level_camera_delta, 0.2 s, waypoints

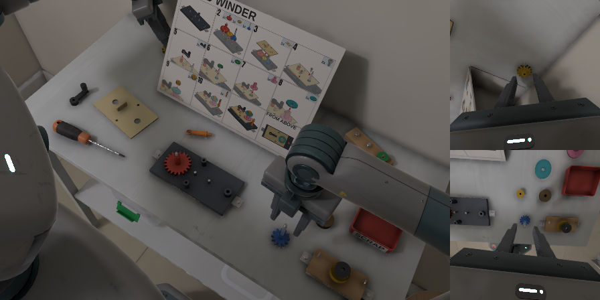R 145 749 303, 0 100 0, 79 0 -62, 44. L -143 802 880, 34 94 3, -12 1 99, 44. Base. Camera 850, 2 85 53, 100 -3 0

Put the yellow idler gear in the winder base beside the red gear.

R500500500 L503501502501500500501 B500500500
